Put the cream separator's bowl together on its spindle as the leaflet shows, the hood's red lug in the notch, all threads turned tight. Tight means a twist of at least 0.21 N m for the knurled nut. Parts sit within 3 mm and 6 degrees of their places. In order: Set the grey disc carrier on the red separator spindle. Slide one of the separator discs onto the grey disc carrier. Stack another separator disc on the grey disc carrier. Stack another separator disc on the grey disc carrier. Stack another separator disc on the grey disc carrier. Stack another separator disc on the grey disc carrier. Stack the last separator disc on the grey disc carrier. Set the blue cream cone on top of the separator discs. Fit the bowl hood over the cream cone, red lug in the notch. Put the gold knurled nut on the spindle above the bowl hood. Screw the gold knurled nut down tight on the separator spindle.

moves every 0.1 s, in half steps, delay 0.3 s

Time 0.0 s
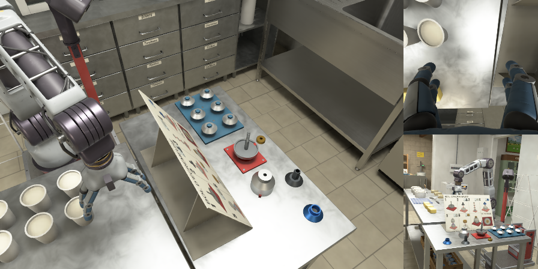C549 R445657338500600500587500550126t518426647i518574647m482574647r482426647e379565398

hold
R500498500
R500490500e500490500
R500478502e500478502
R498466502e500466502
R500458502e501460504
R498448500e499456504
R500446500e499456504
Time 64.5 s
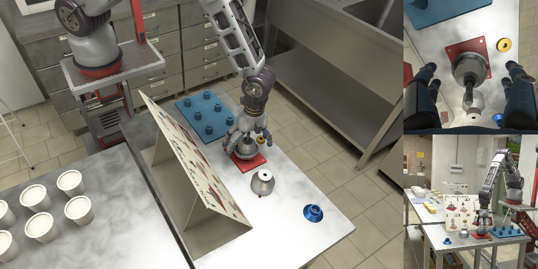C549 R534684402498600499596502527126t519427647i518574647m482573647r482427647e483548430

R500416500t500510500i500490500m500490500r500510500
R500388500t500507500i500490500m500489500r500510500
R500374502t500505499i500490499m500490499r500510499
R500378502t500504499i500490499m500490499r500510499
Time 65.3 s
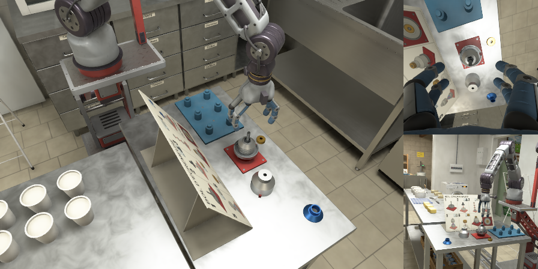C549 R534653402499600499596501527092t519445646i518553646m482553646r482448646e472532436

Rt500499500m500498500r500502500
Rt500500501i500491500m500491500r500508500
Rt500499500i500499500m500499500r500501500
Rt500504500m500499500 B500508500
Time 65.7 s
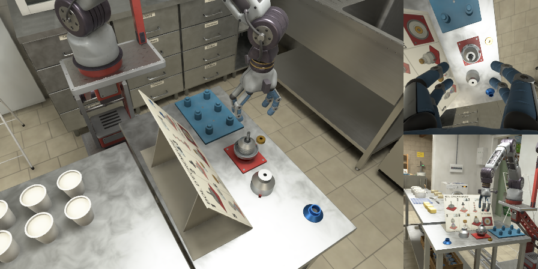C549 R534647402498600499596502527075t519453647i518544646m482545647r482456647e468528438

Rt500501500i500502500r500498500 B500523500
Rt500504500i500495500m500495500r500505500 B499539500
Rt500501500i500501500m500501500r500499500 B499546500
Ri500501500m500501500r500499500 B500542500
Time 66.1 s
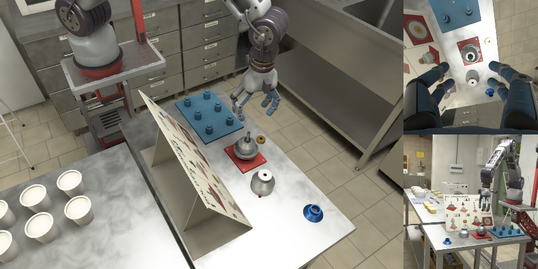C549 R537647403499600499596502527073t519453647i518542646m482542647r482458647e471528440

Rt500502500i500503500m500503500r500497500 B500528500
hold
hold
R500500498
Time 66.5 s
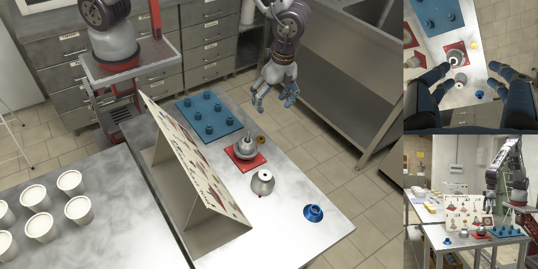C549 R551647411498600499596502527071t519455647i518542646m482542647r482458647e483528447

hold
hold
hold
hold
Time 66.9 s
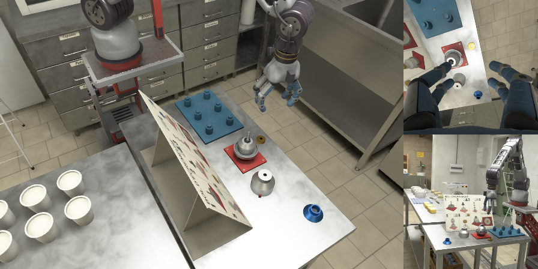C549 R551647412498600499596502527070t519457647i518542646m482542647r482457647e485528448

R501508496e503506496
R503522494e507516489
R505542493e510526483
R503552496e511532480
R500548500e508530485
R499544504e504528487
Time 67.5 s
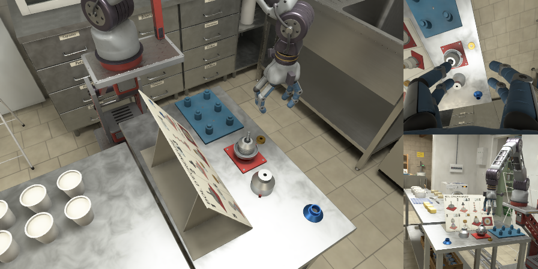C549 R552650411498600499596502527070t519457647i518542646m482542647r482457647e487531446

R497538506e501526490
R497524508e496518497
R497508506
hold
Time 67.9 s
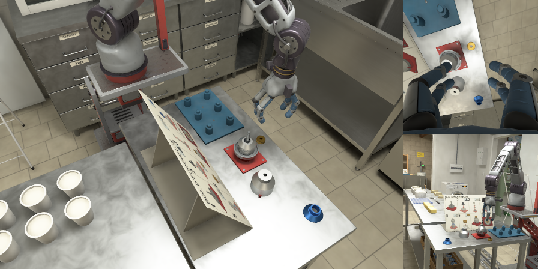C549 R552659411498600499596502527070t519457647i518542646m482542647r482457647e488536443

R498500500
hold
hold
R509506481500496500500t500503500i500496500m500497500r500504500
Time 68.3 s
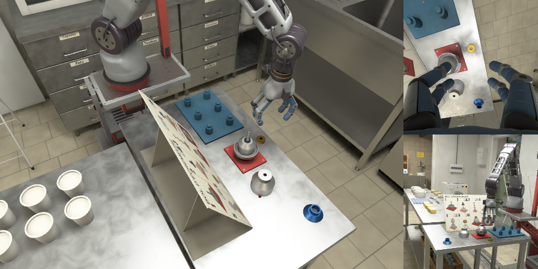C549 R552662412499600499596502528070t519457647i518542646m482542647r482457647e487538443

R519512459500490500500t500507500i500495500m500493500r500507500
R535524427500482498500t500510500i500495500m500495500r500505500
R543530403500474498500t500505500i500495500m500495500r500505500
R551538386498470498500t500504500i500495500m500495500r500505500
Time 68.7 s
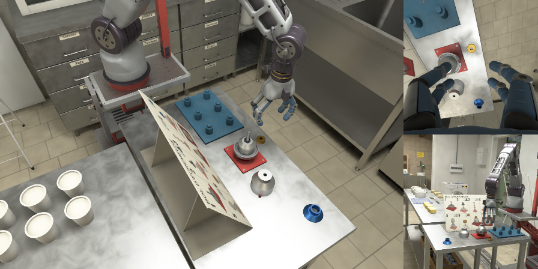C549 R552662411498600499596502528069t519457647i518542646m482542647r482458647e488538442

R553538384498470498500t500501500i500499500m500499500r500501500
R555538384497470496500t500505499i500495499m500495499r500505499
R555538382497470496500t500501500i500499500m500498500r500501500
R553538384498468498500t500502500i500497500m500497500r500503500
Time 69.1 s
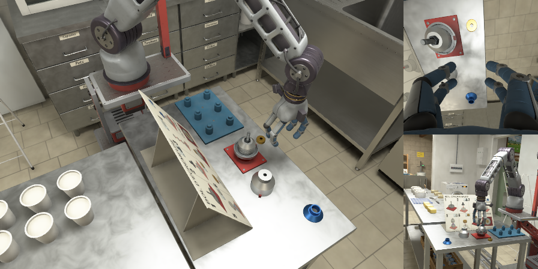C549 R560668393499600499590501543054t519466647i518536647m482536647r482464647e495549432

R553538386498470498500t500499500i500499500m500500501r500500501
R548538395497472496500i500499500
R546536405497476496500
R538532420498480498500
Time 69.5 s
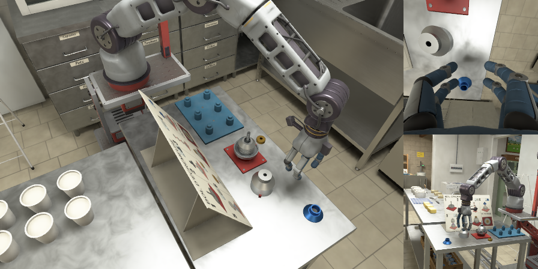C549 R573677366501600499577500564048t519469647i518533646m482532646r482468646e504575415

R528530440498484498500
R517520463498490498500m500500499
R510510485498496498500
hold
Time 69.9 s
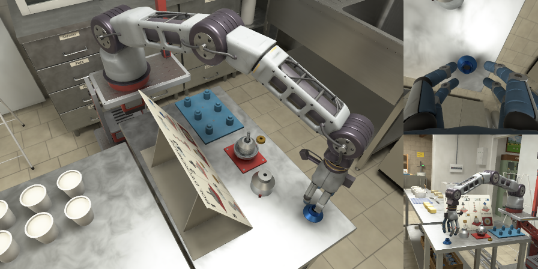C549 R581684348502600498565500576049t519468646i518532646m482533647r482467647e508602406

hold
hold
hold
hold
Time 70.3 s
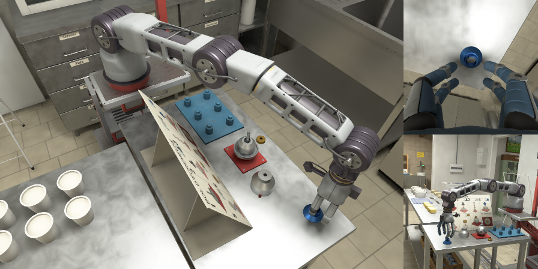C549 R583686345503600497563500578049t519468646i518532646m482533646r482467647e509607405

hold
R502516500t500503500i500497500m500497500r500504499
R502532500500500498500t500505500i500496500m500496500r500506499
R502542500i500496500m500496500
R500536500t500505500i500496500m500496500r500505500
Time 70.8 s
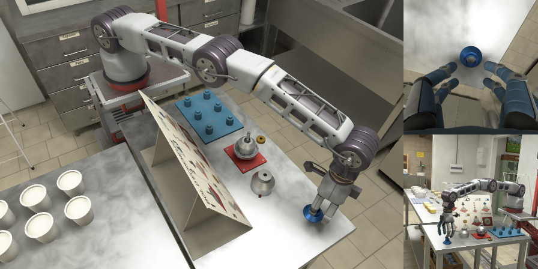C549 R583686345503600497563500578048t519468646i518532646m482532646r482468647e509608405

R500526500t500505500i500496500m500496500r500504500
Rt500505500i500496500m500496500r500504500
Rt500505500i500496500m500496500r500504500
Rt500505500i500496500m500496500r500504500
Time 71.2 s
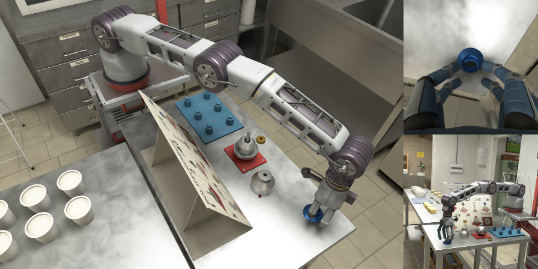C549 R583694345504600497563500578038t519474646i518527646m482528646r482474646e509611405

Rt500505500i500496500m500496500r500504500
Rt500505500i500496500m500496500r500504500
Rt500499500i500501500m500496500r500504500
Rm500496501r500504501
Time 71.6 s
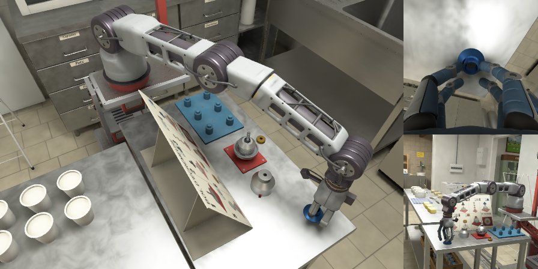C549 R583694345504600497563500578027t519480647i518523646m482523646r482479646e509611405

Rm500496501r500504501
Rm500495500r500505500
Rm500494500r500506500
Rm500494500r500506500
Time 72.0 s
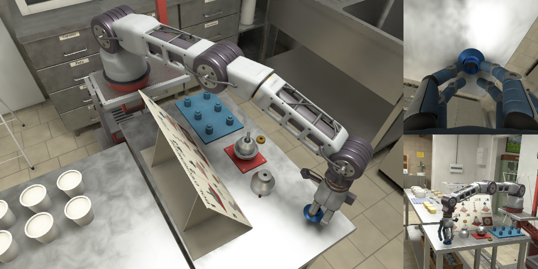C549 R583694345504600497563500578029t519480647i518524647m482519647r482483647e509611405

Rm500494500r500506500
Rm500494500r500506500
Rm500494500r500506500
Rm500494500
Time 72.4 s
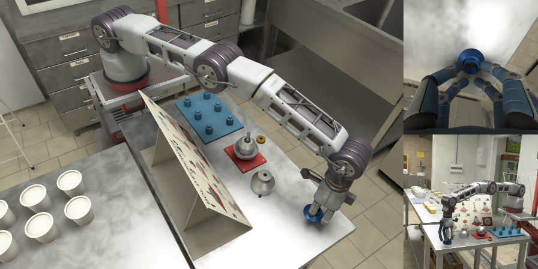C549 R583694345504600497563500578029t519479647i518524646m482512647r482490647e509611405

Rt500505499i500493499m500494497r500506497
Rt500502500i500499500m500497499r500502499
Rr500503499
Rt500504498i500494498m500491496r500509496
Rt500509497i500486496m500485493r500515493
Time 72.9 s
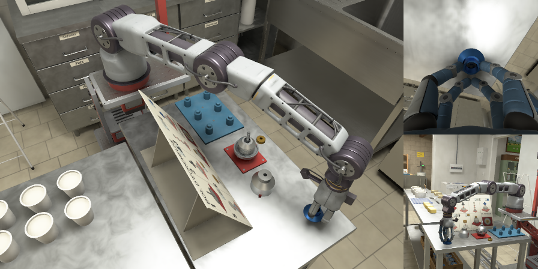C549 R583694345504600497563500578026t519481647i518523646m482507647r482494647e509611405

Rt500511495i500482494m500481490r500519490
Rt500511496i500484495m500482491
Rm500482491
hold
R500496502
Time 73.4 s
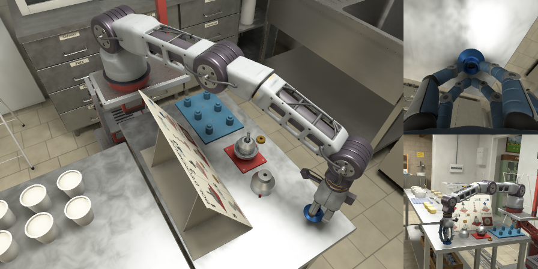C549 R583694345504600497563500578024t519482646i518522646m482506647r482495647e509611405

R493484509
R483468521
R467454539
R455452555
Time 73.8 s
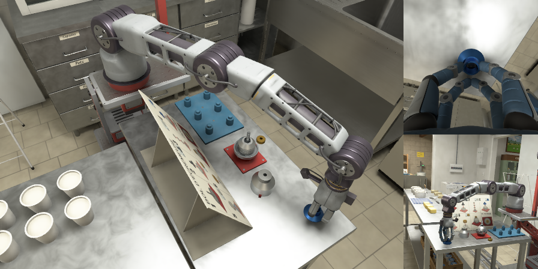C549 R583693345504600497563500578024t519482646i518522646m482506647r482495647e509611405

R445446568
R434442580
R423438589
R420438594
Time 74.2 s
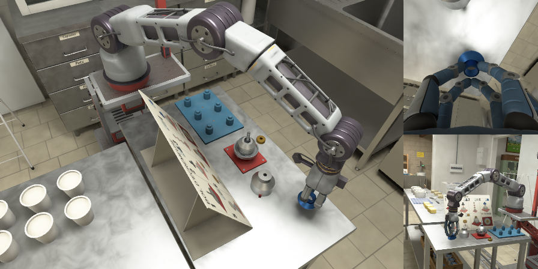C549 R576685354504600497563500578020t519484646i518520646m482506647r482495647e506588408

R420438596
R418438598
R418442596
R418448596
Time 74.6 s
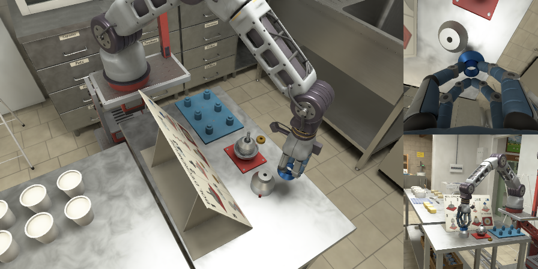C549 R561672371505600496563500578020t519484646i518520646m482506647r482495647e496560419

R423462591
R441486571
R463506543
R484510518
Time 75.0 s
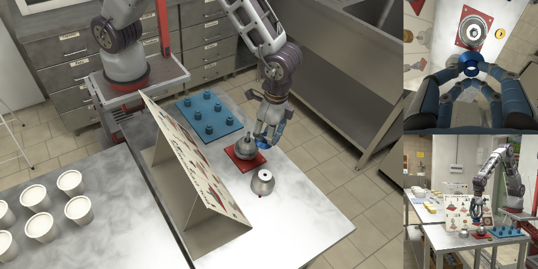C549 R543659393505600496563500578020t519484646i518520646m482506647r482495647e480536436

R497504504500500502500
hold
hold
hold
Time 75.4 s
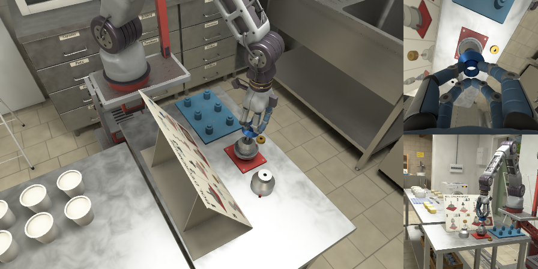C549 R538660399504600497563500578020t519484646i518520646m482506647r482495647e477533439

R500500500
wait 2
R496512501
R492526503498500498500
R490542503
R494552503498500498500
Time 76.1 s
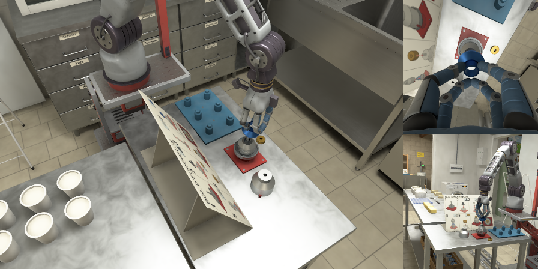C549 R538661399504600497563500578020t519484646i518520646m482506647r482495647e478533438

R498556500
R498550500
R500538500
R500526500
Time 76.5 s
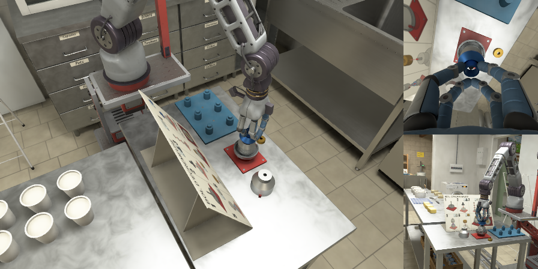C549 R536670399505600495563501578020t519484646i518520646m482506647r482495647e480536437

hold
hold
Rt500507498i500489497m500486494r500514494
Rt500502499i500496499m500495498r500505498
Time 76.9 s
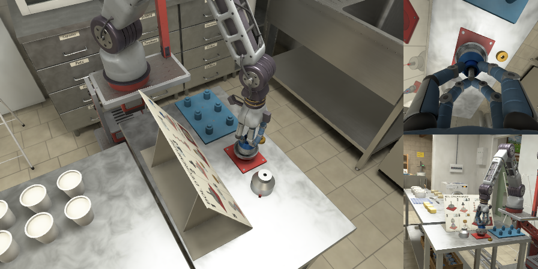C549 R536676399505600495563501578020t519483646i518520645m482506647r482495647e484539434

Rt500499500i500501500m500501500r500499500
hold
Ri500501500
Rt500499500m500501500r500499500
Rt500497500i500503500m500503500r500497500
Rt500492500i500507500m500508499r500492499
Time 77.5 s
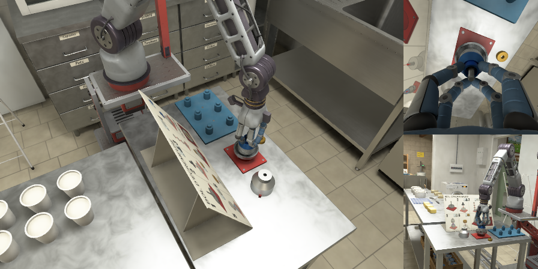C549 R536676399505600495563501578024t519482646i518521646m482508647r482493647e484540434

Rt500489500i500511500m500514499r500486499
Rt500488501i500512501m500519500r500481500
Rt500489500i500512500m500518500r500481500
Rt500494500i500507500
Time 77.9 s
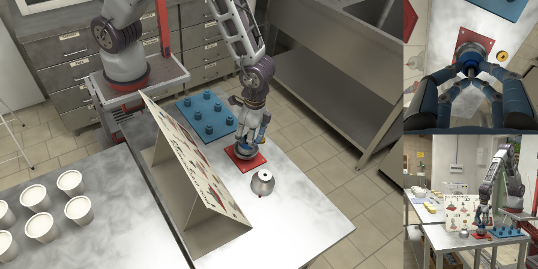C549 R536677399505600495563501578030t519478646i518524646m482511647r482490647e484540434

R500498500t500499500i500502500m500505500r500494500
R500480500m500502500r500497500
R500456498500506500500t500502500i500498500r500499500
R501430494502520498500t500502500
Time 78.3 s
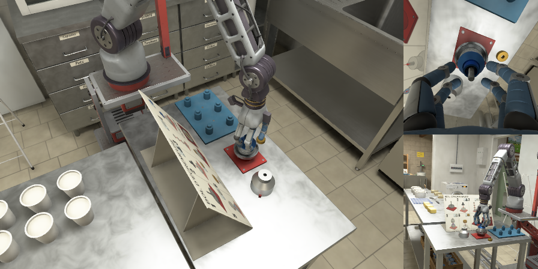C549 R536677399505600495563501578058t519464646i518538646m482531646r482469647e484539434

R503420490504538497500i500497500
R504440485504560497500
R506474483504578499500i500497500
R506500481506586499500i500497500
